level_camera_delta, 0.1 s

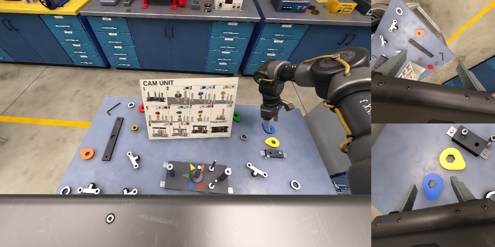R 442 618 394, 34 87 -36, -73 0 -69, 74. L -597 231 267, 12 98 13, -46 -7 88, 110. Base. Head 0 57. Camera 1523, 0 84 54, 100 0 0

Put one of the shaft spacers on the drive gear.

R500500500 L486534504509535502500 B500500500
